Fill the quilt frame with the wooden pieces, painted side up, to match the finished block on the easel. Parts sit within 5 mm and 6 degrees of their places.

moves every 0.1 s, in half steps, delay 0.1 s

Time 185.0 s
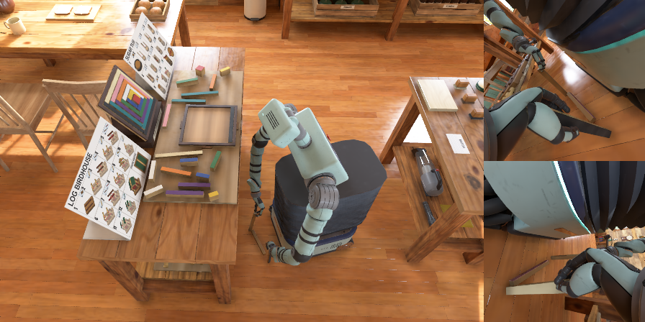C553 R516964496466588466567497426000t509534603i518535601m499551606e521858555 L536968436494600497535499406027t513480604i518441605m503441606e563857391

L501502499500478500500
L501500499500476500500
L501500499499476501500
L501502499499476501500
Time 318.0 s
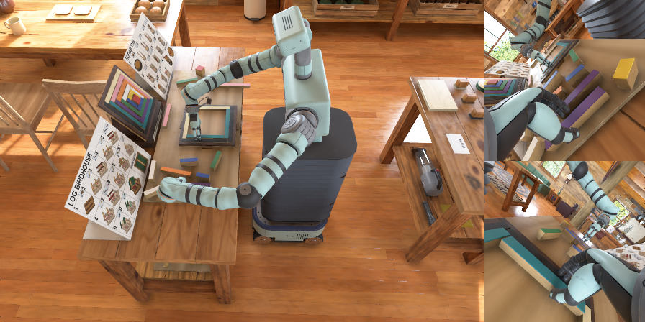C553 R444799512511598485498485401028t512517604i517558605m503558604e489764593 L435797432500600500498500400031t512482605i517440605m503439606e502740394

R526450561501500501500t501501500m500500501
R537468593504500504500m500497500
R546488615506500503500
R551496625506500503500
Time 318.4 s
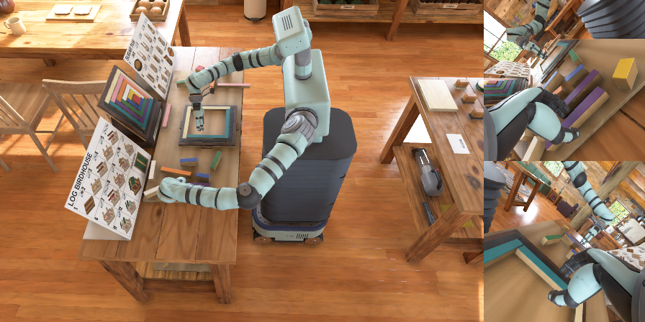C553 R449791524509599487498487401035t513516604i517563605m503563606e493761605 L435797432500600500498500400031t512482605i517440605m503439606e502740394

R553498626506500503500
R551498625506500503500
R551498625506500503500
R553498626507500501500
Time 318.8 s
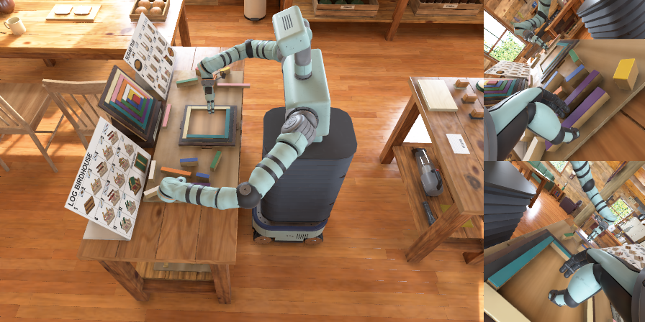C553 R460790551505599490497491400034t513516604i517563605m503563605e510757627 L435797432500600500498500400031t512482605i517440605m503439605e502740394

R553500626507500501500
R551500625506498503500
R551500625506498503500
R551512625509500502500e585454531
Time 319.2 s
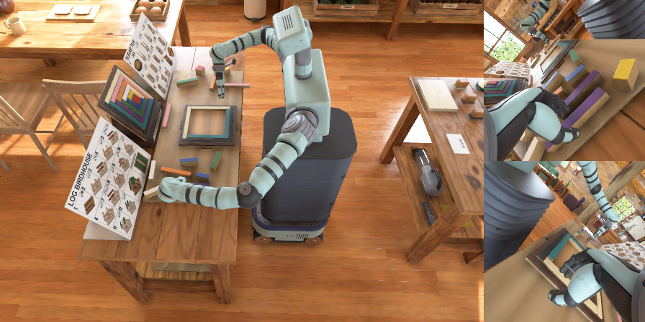C553 R472790579502600494498494400034t513516604i517563605m503563605e531746641 L435797432500600500498500400031t512482605i517440605m503439606e501740395

R551526619509500502500
R541532597506500503500
R529530569504500501500
R516518536
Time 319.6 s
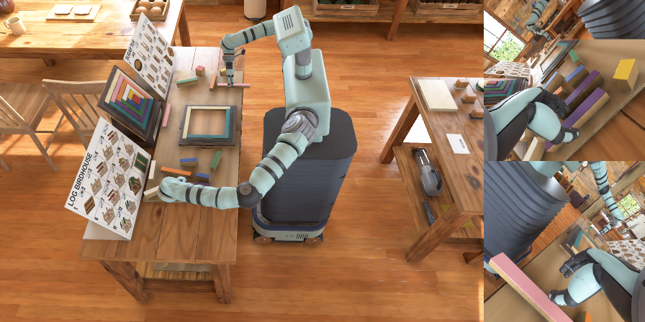C553 R482795604500600498498498400034t513516604i517563605m503563605e548738646 L435797432500600500498500400031t512482605i517440605m503439606e501740395

R506504511
hold
hold
hold
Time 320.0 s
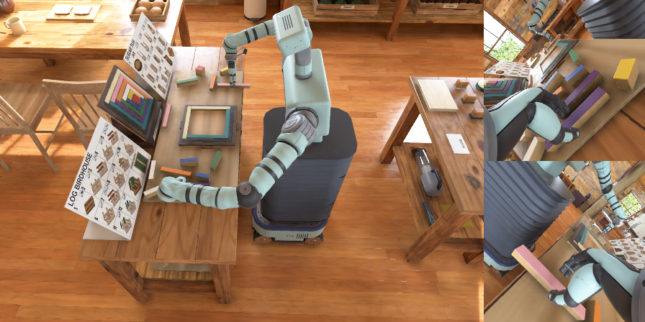C553 R483798608500600499498499400034t513516604i517563605m503563605e550738647 L435797432500600500498500400031t512482605i517440605m503439606e501740395

hold
R504514498t500504500i500496500m500495500
R506530497
R506520497m500495500
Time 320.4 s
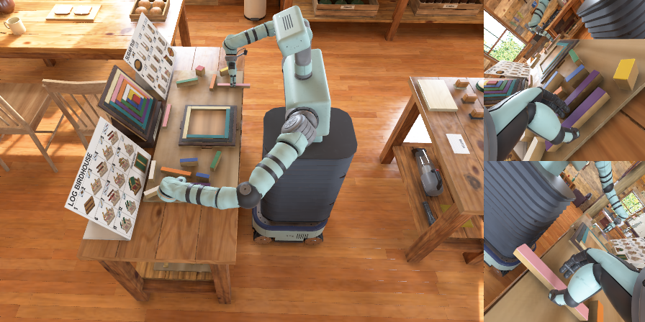C553 R484801608500600500498500400031t513517604i517561605m503560605e550739646 L435797432500600500498500400031t512482605i517440605m503439606e501740395

Rt500503500i500496500m500495500
Rt500503500i500496500m500495500
Ri500496500m500495500
Rt500503500i500496500m500495500
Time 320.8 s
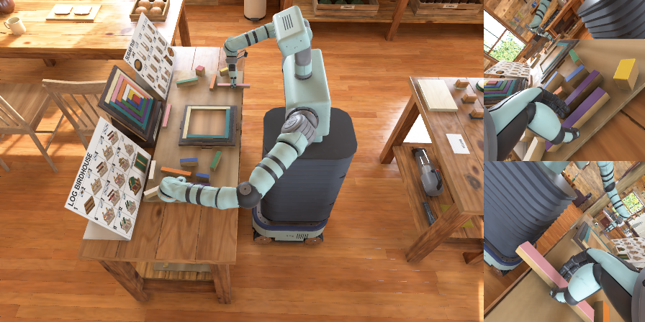C553 R484802608500600500498500400022t513521604i517556605m503554605e551741646 L435797432500600500498500400031t512482605i517440605m503439605e501740395

Rt500503500i500496500m500495499
Rt500503500i500496500
Rt500499500i500496500m500500499
R501496499i500496500
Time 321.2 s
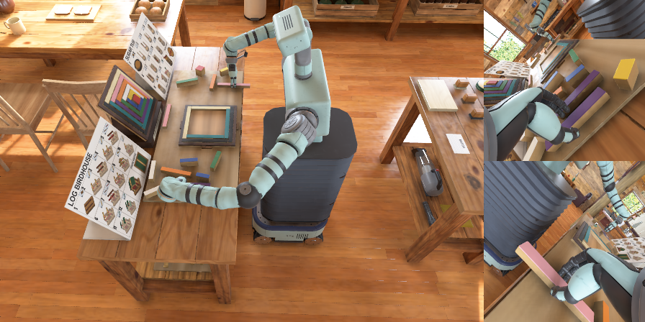C553 R484802608500600500498500400017t513522604i517552605m503551605e551741646 L435797432500600500498500400031t512482605i517440605m503439606e501740395

R501492499t500504499i500499499m500498499
R497480494500504500500t501512497i500496498m500496499
R491464483500510500500t501519495i500492497m500494498
R470438456500528500500t501519495i500490497m500494498
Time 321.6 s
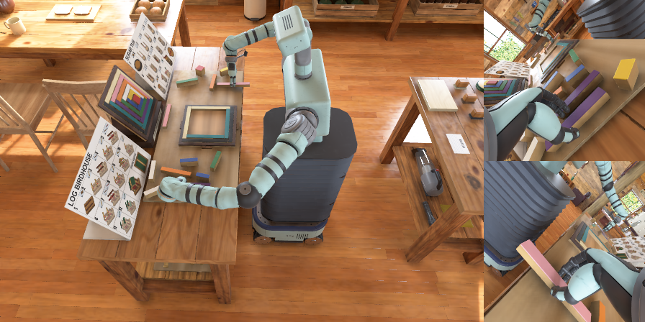C553 R483800607500600500495500400016t513523604i517551605m503551605e550740646 L435797432500600500498500400031t512482605i517440605m503439606e501740395

R450420427500548500500t501517495
R439446409500558500500m501493497
R433480404500562500500i499489496
R432494403499564501500
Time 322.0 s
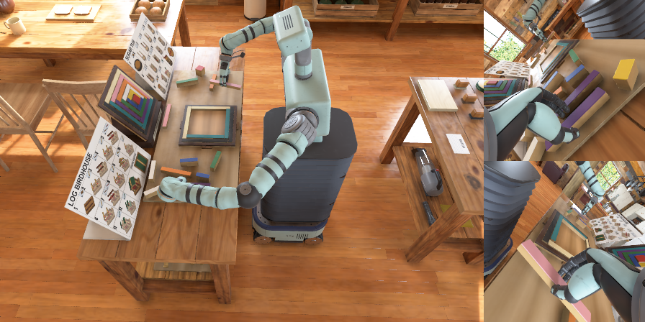C553 R472788591501600501460502408014t513524604i518551605m503551605e544734646 L435797432500600500498500400031t512482605i517440605m503439605e501740395

R433496401499564504500e419554470
R433494401499562504500e409564458
R433494401499562504500e398566440
R432496400500564503500e393564424
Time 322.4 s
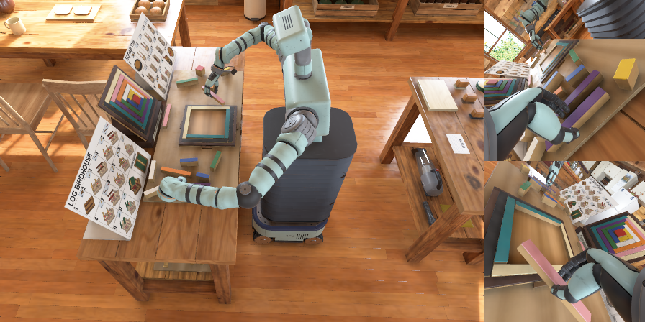C553 R456788570502600501422502437014t513524604i517551605m504551605e526744640 L435797432500600500498500400031t512482605i517440605m503439606e501740395

R430496399500564503500e389556405
R432500400500564503500e394546387
R435506405500562503500
R448518423502550504500
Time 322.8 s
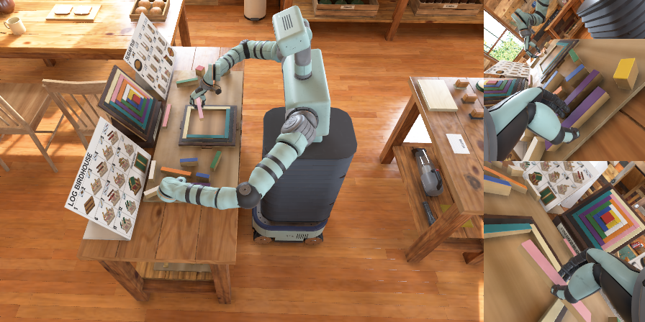C553 R440789549502600500402502481014t513524604i517551605m504551605e502756621 L435797432500600500498500400031t512482605i517440605m503439606e501740395

R466524445502534504500
R485514472500518503500
R498502493
hold
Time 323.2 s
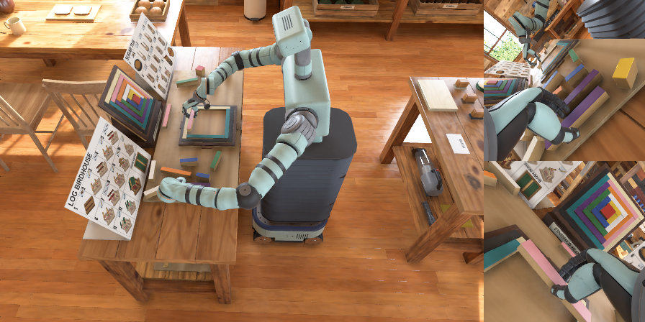C553 R433793538501600500400501503014t513524604i517551605m504551605e492760604 L435797432500600500498500400031t512482605i517440605m503439606e502740394

R501498501
R500500500501500501500
R500512500511496502500
R499524499520492505500
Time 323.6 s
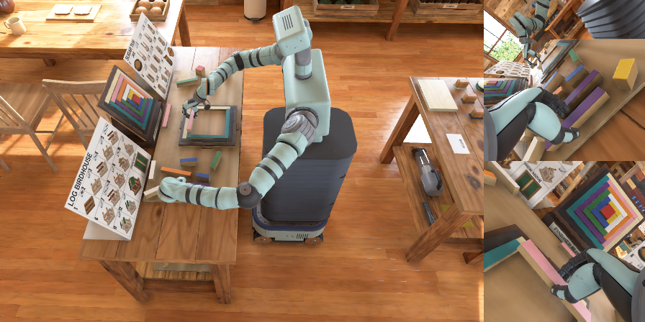C553 R433794539500600502400500502014t513524604i517551605m504551605e492761603 L435797432500600500498500400031t512482605i517440605m503439606e502740395

R498516493516494504500
R502504489
R505502494498498509500
R506506503492498517500
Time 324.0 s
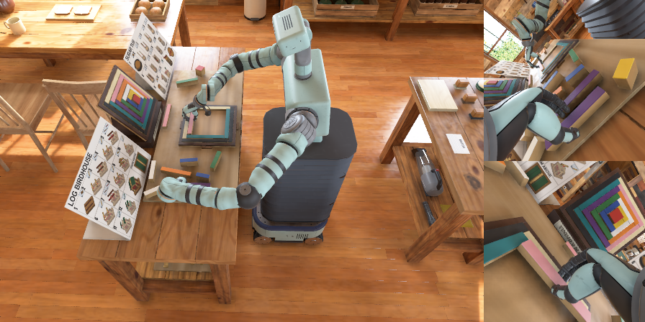C553 R432797537497599511400497499014t513524604i517551605m504551605e491761600 L435797432500600500498500400031t512482605i517440605m503439605e502740395

R503510506494500519500
R500510506498500517500
R500506503
hold
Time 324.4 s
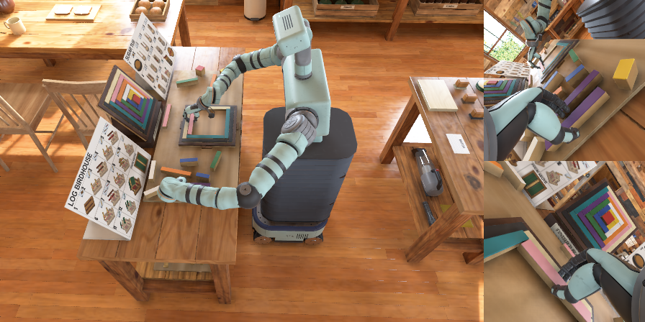C553 R432800538485599507401485498014t513524604i517551605m504551605e494765603 L435797432500600500498500400031t512482605i517440605m503439606e502740394

hold
R499500501t500508498i500495499m500496499
R497500503t500501500i500500501m500499500
R497498503t500499500i500502500m500501500
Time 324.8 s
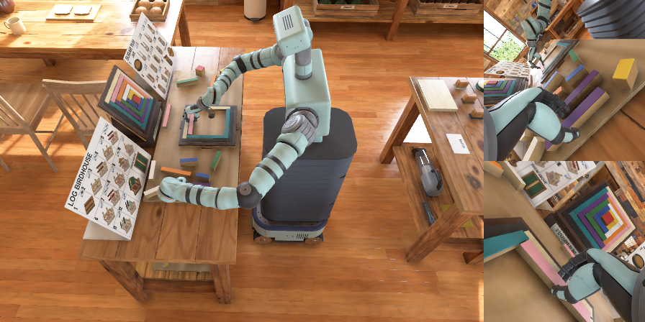C553 R432800538484599507401485498015t513522604i517550605m504550605e494765603 L435797432500600500498500400031t512482605i517440605m503439606e501740395

Ri500503500m500503500
Rt500500499i500505500m500504500
R500494503t500500499i500506501m500504500
R501482501t500494499i500514501m500511500
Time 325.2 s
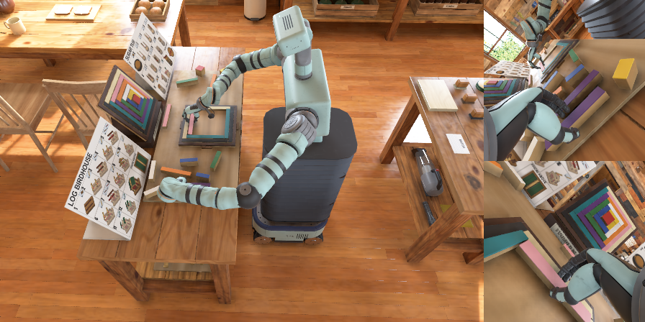C553 R432800538485599507401485498019t513519605i517550604m504553605e494765603 L435797432500600500498500400031t512482605i517440605m503439606e501740395

R497468503t500494500i500512501m500509500
R470456516498502496500t500497500i500507500
R436456528495504490500
R400486541491504486500
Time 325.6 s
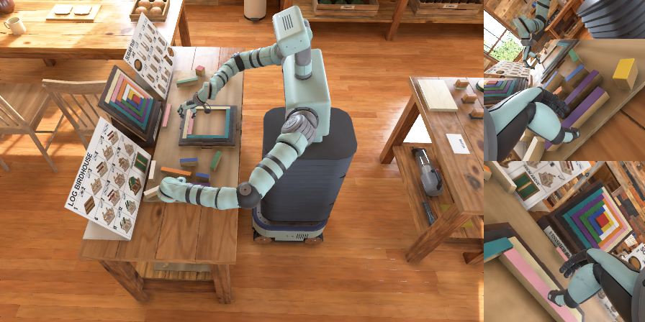C553 R427793540487599507401487499035t513515604i517563605m504562605e492762603 L435797432500600500498500400031t512482605i517440605m503439606e502740395

R376516550491504483500
R394528545492504488500
R427526533494502492500
R463514520
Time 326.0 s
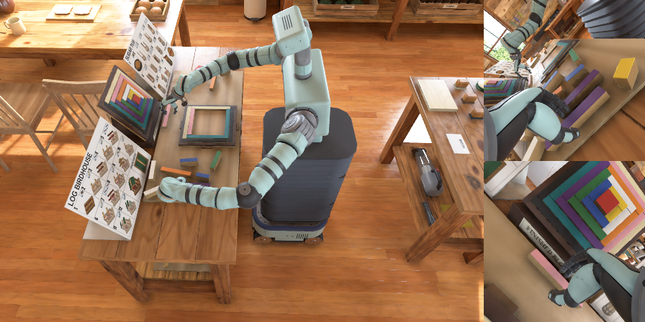C553 R404797549499600501400499503034t513516604i517563605m504563605e486755597 L435797432500600500498500400031t512482605i517440605m503439606e502740395

hold
hold
hold
R501514501500502500500
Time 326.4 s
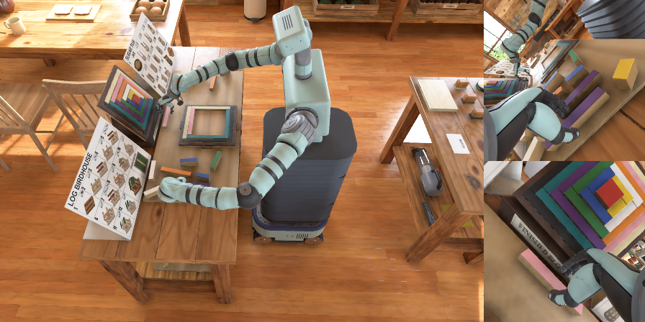C553 R401798550500600500400500502034t513516604i517563605m504563605e485754595 L435797432500600500498500400031t512482605i517440605m503439605e502740394

R501528499e500506492
R503518500
R504504501
hold
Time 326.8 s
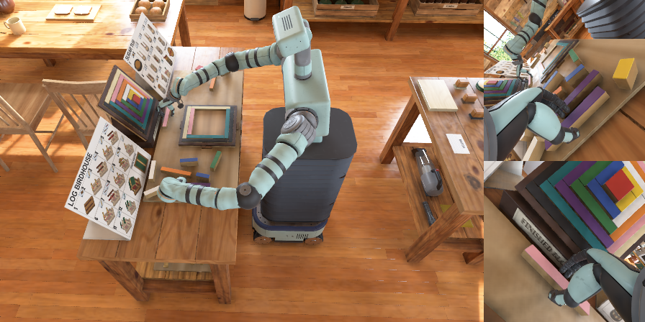C553 R401802550500600500400500503033t513516604i517563605m504562605e485755594 L435797432500600500498500400031t512482605i517440605m503439606e502740394

R501498501
Rt500502500i500498500m500498500
Rt500504500i500496500m500496500
R501498501
R500498503t500504500i500496500m500496500
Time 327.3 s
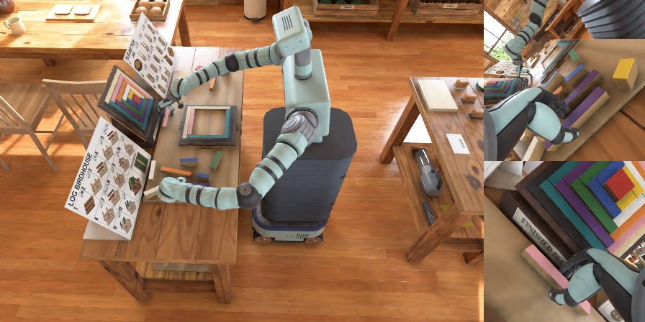C553 R401802550500600500400500503029t513518604i517560605m504559605e485755594 L435797432500600500498500400031t512482605i517440605m503439606e502740394

R499496501i500496500m500496500
R499496501t500503500i500496500m500496500
Rt500503500i500496500m500496500
Ri500496500m500496500
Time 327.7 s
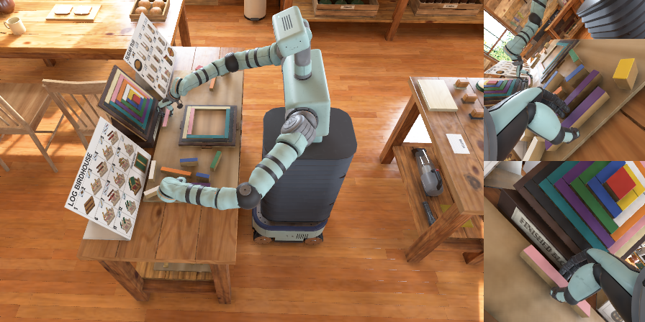C553 R400802550500600500400500503021t513522604i517556605m504555605e485755593 L435797432500600500498500400031t512482605i517440605m503439606e502740394

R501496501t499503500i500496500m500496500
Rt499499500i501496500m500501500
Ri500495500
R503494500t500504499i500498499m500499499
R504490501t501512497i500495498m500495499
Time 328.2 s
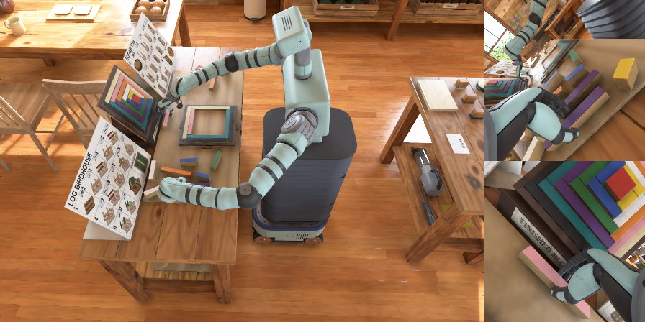C553 R400802550500600500400500503019t513521604i518551606m504554605e484755593 L435797432500600500498500400031t512482605i517440605m503439606e502740394

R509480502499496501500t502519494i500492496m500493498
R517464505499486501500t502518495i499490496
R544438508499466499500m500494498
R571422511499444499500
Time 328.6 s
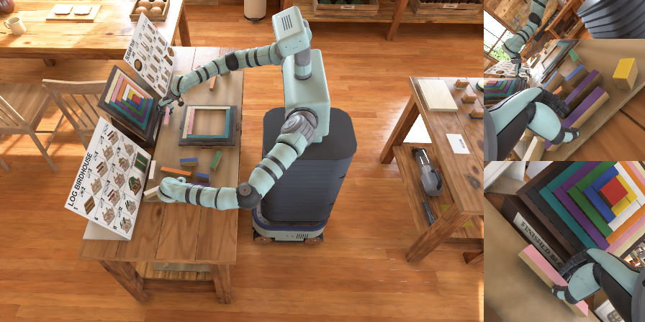C553 R401798550499600500400499499015t513524604i518551605m504552605e485754596 L435797432500600500498500400031t512482605i517440605m503439605e502740394

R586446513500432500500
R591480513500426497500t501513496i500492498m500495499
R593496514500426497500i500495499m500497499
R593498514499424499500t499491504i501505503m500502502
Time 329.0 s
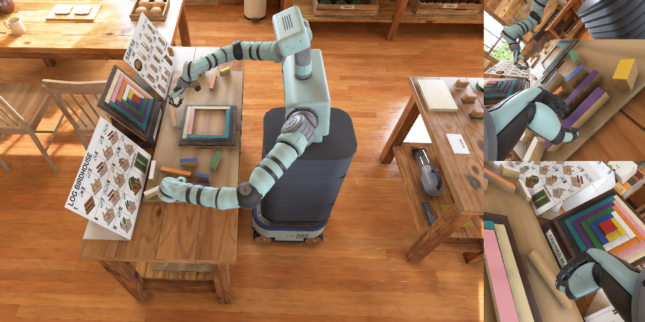C553 R419788552499600500412499452000t514536601i517545603m504546603e493751614 L435797432500600500498500400031t512482605i517440605m503439606e502740394

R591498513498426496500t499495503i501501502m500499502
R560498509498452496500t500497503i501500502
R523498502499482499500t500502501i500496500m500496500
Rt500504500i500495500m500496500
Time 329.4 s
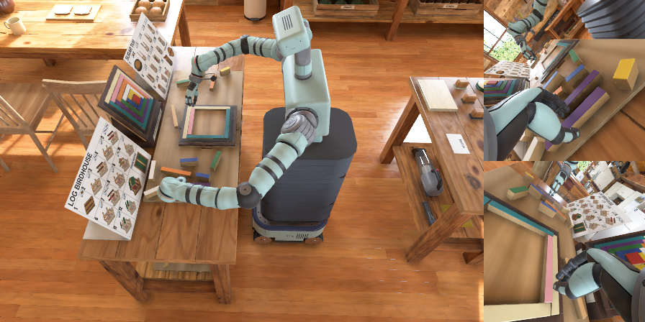C553 R436788554499600500445500417002t513531604i518547605m504546605e502750623 L435797432500600500498500400031t512482605i517440605m503439605e502740394

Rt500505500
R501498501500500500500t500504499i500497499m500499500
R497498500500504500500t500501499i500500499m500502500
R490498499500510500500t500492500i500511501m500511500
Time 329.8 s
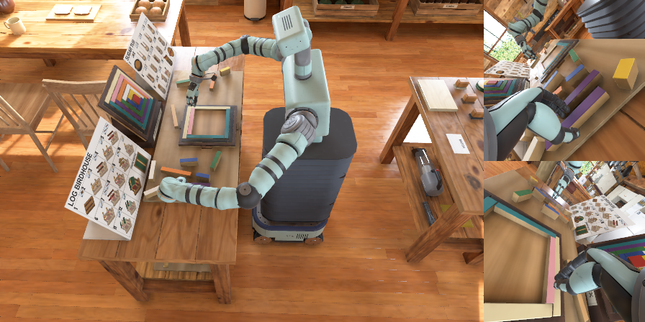C553 R436788554500600500446499416000t513534605i518543606m504542605e502751623 L435797432500600500498500400031t512482605i517440605m503439606e502740394

R480498495500518500500t500484501i501517501m500514500
R470500494500528500500t500482500i500518500m500517500
R463500493500532500500t500487500m500513500
R463498493500532503500
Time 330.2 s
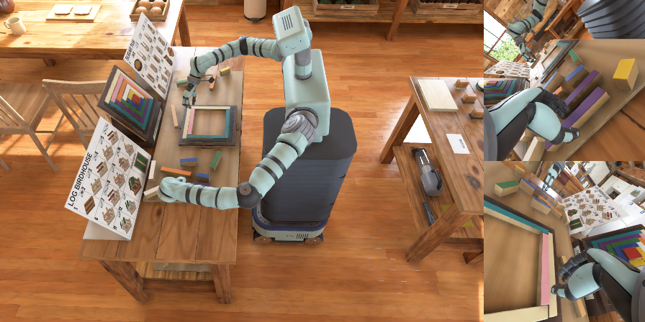C553 R431788553500600500435500424021t512522605i518557606m504555605e500751621 L435797432500600500498500400031t512482605i517440605m503439606e502740394

R463500493500532503500
R463500493500534500500
R463500493500534500500
R463500493501532501500
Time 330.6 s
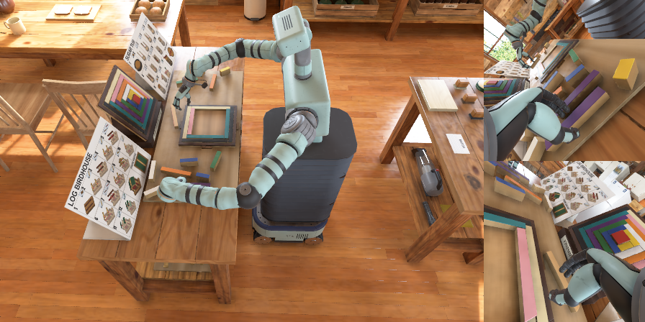C553 R422789552500600500418500443035t512516605i518563605m504563605e495751616 L435797432500600500498500400031t512482605i517440605m503439606e502740394

R466504493501532501500
R469508493500530503500
R474518496500524503500
R480526498500518500500
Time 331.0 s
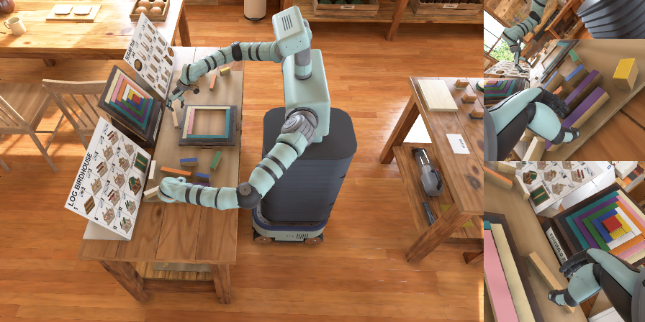C553 R414791550500600500407500464035t512516605i518563605m504563605e491751609 L435797432500600500498500400031t512482605i517440605m503439606e502740394

R486526498500514500500
R490518499501510501500
R497510500501506501500
hold
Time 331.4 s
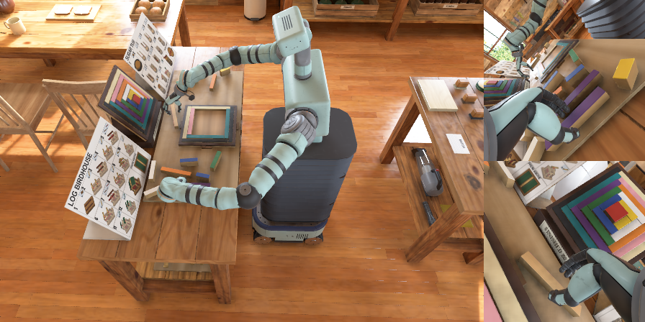C553 R410797550501600500403501475035t512516605i518563605m504563605e489754604 L435797432500600500498500400031t512482605i517440605m503439605e502740394

hold
R501496501
hold
R501500501
R501512501499498501500
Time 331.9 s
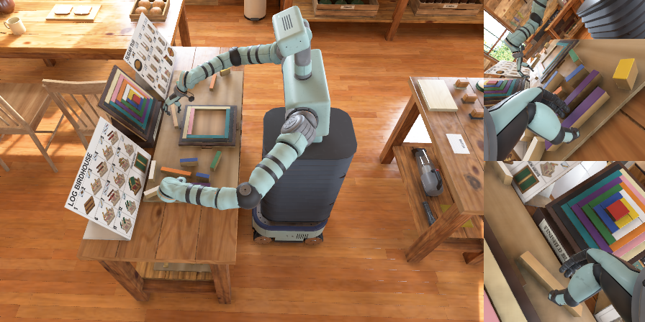C553 R410797550500600501403500476035t512516605i518563605m504563605e489754604 L435797432500600500498500400031t512482605i517440605m503439605e502740394

R500522500
R500524500
R501520501
hold
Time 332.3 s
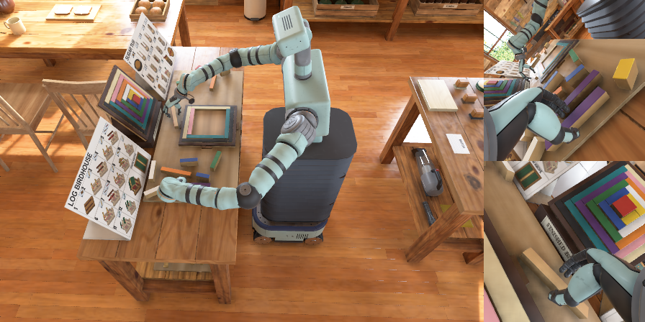C553 R409802549500600500403500475035t512516605i518563605m504563605e489757603 L435797432500600500498500400031t512482605i517440605m503439606e502740394

hold
hold
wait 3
R504496501
hold
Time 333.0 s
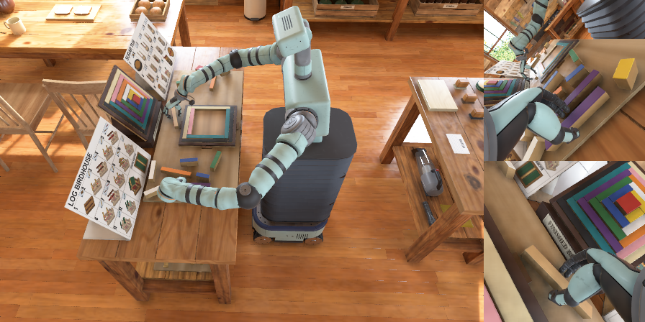C553 R409803549500600500403500475035t512516605i518563605m504563605e490757603 L435797432500600500498500400031t512482605i517440605m503439606e502740394

hold
Rt500502500i500499500
R501498501500498500500t500506500i500495500m500495500
Rt500506500
Rt500506500i500494500m500495500
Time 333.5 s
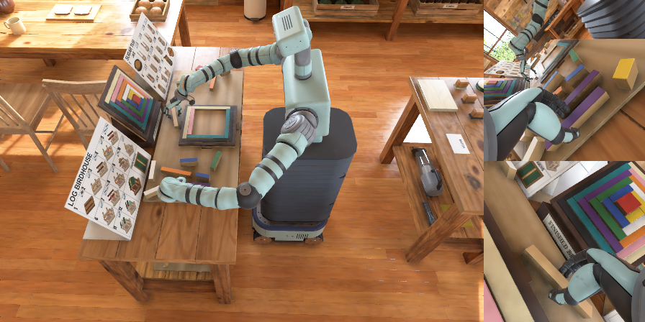C553 R409803549500600500403500474030t513519605i518560606m504561605e490757603 L435797432500600500498500400031t512482605i517440605m503439605e502740394

Rt500505500i500494500m500495500
Rt500505500i500494500m500495500
Rt500504500i500494500m500495500
Rt500505500m500495500
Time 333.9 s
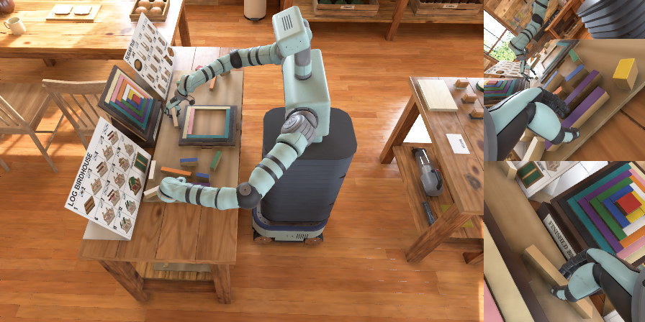C553 R409803549500600500403500474018t513524605i518554606m504555605e490757603 L435797432500600500498500400031t512482605i517440605m503439606e502740394

Rt500500499i500499500m500495500
R503494503t500504499i500496499m500499500
R503492503t501511496i499492497m500498498
R501484501t502519495i499488496m500496498
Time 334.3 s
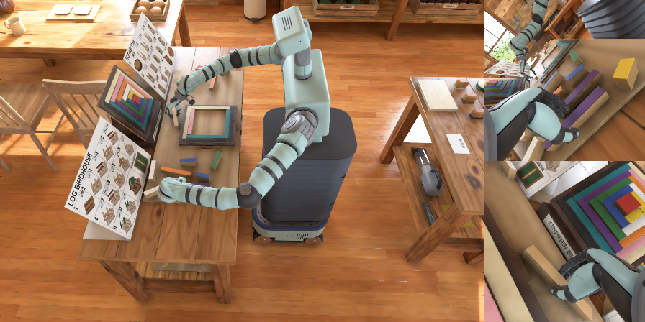C553 R409803550500600500403500474016t513524605i518552606m504553606e490757603 L435797432500600500498500400031t512482605i517440605m503439606e502740394

R503478503499498499500t502520493i499487495m500495497
R509472514499492499500t502519494
R514468526500484500500
R519472544500472500500
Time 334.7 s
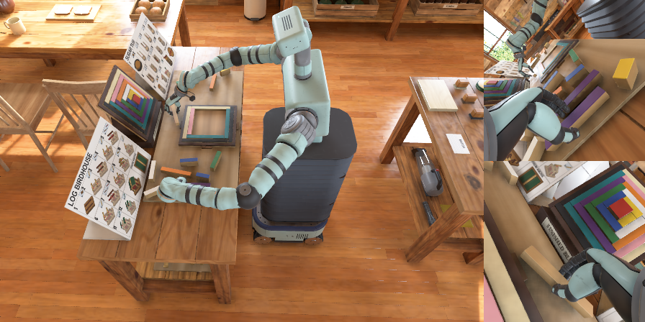C553 R410798552500600500405500470014t512526604i518552605m503553605e490755605 L435797432500600500498500400031t512482605i517440605m503439606e502740394

R522478556500460500500
R523480558500454500500
R524482560499454499500
R524488560499456499500
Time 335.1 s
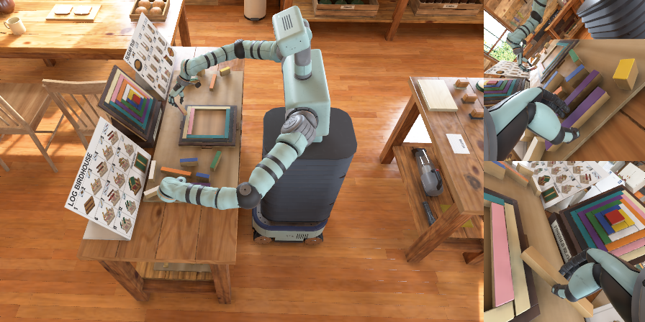C553 R415794563500600500418500443014t512526604i518552605m503553605e495752615 L435797432500600500498500400031t512482605i517440605m503439606e502740394

R523496558499454499500
R523504558499454499500
R524512560500454500500
R523516558500456500500
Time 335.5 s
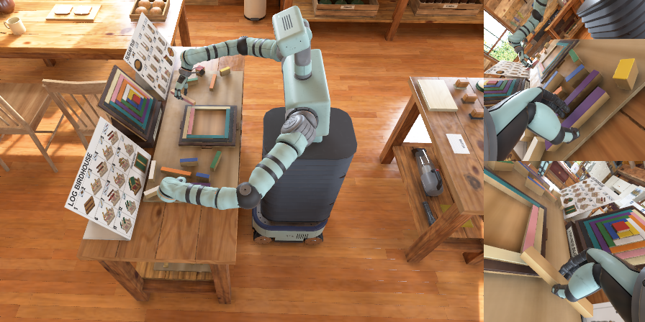C553 R420794576500600500443500418014t512526604i518552605m503553605e500751621 L435797432500600500498500400031t512482605i517440605m503439605e502740394

R522520556500458500500
R519522547500464500500
R514520532501474499500
R508516515501486499500
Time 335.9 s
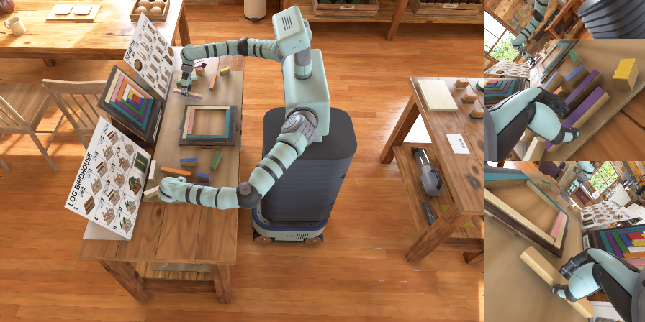C553 R424799587500600499469499405014t512526604i518552605m503553605e501753621 L435797432500600500498500400031t512482605i517440605m503439606e502740394

R503510506
R504504501
hold
hold
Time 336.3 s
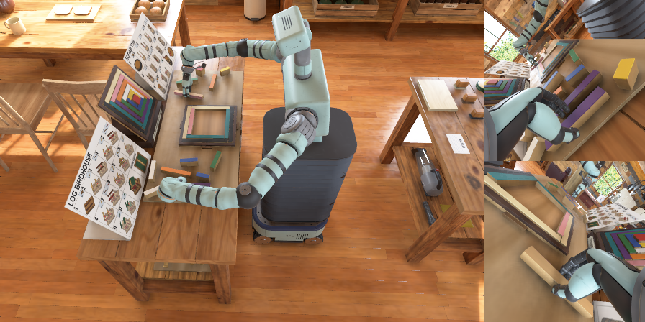C553 R425802588500600500473500404014t512526604i518552605m503553605e500754620 L435797432500600500498500400031t512482605i517440605m503439605e502740394

hold
R501500501499500501500
R501504501496500502500
R503506500496500502500
R503504500
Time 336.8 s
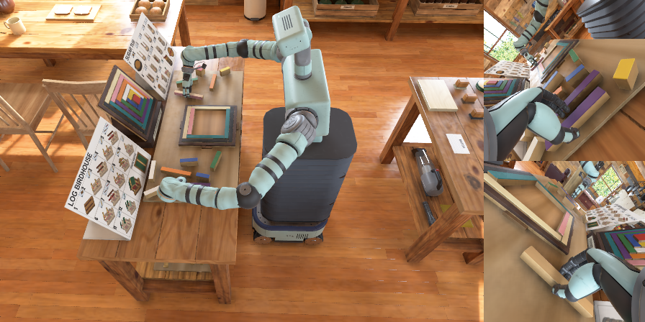C553 R425803588499600498473498404014t512526604i518552605m503553605e501754620 L435797432500600500498500400031t512482605i517440605m503439606e502740394

R503502500
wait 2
Rt502509497i500494498m500497499
Rt501500500i500499500m500499500
Rt500499500i500501500m500501500
Rt500499500i500502500m500502500
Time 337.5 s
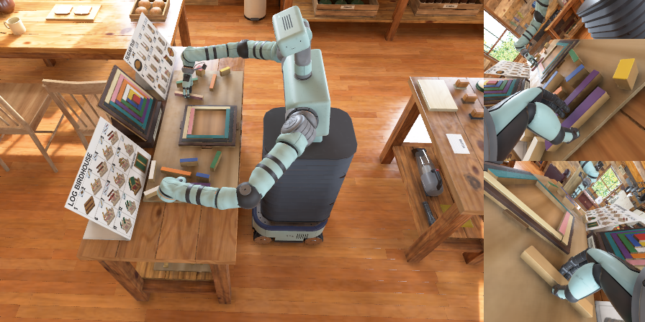C553 R425803588499600498473497404016t512524605i518552606m503553605e501755620 L435797432500600500498500400031t512482605i517440605m503439606e502740394

Rt500499500i500502500m500503500
Rt500498500i500503500m500503500
Rt500492500i500509500m500508500
Rt500491500i500510500m500508500
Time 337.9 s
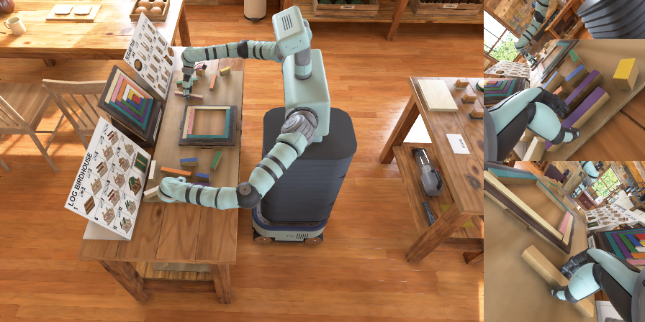C553 R425804588499600498473497404021t512523605i518555606m503556605e501755620 L435797432500600500498500400031t512482605i517440605m503439606e502740394

hold
hold
Rt501499500
hold
hold
